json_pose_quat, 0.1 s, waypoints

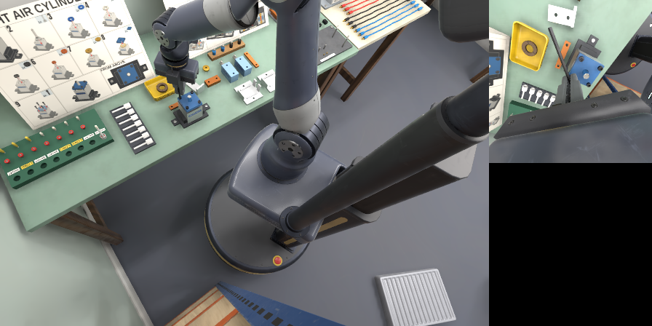R 443 4 919, 1 0 -100, -94 -34 -1, 4. Base. Camera 75 399 1608, 10 -40 -91, -85 -51 13
{"arm": {"position": [0.443, 0.004, 0.919], "rotation": [0.003, -0.818, 0.575, -0.003], "gripper": 0.004}, "base": [0.000, 0.000, 0.000]}

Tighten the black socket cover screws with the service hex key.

{"arm": {"position": [0.443, 0.004, 0.926], "rotation": [0.002, -0.826, 0.564, -0.003], "gripper": 0.000}, "base": [0.000, 0.000, -0.001]}
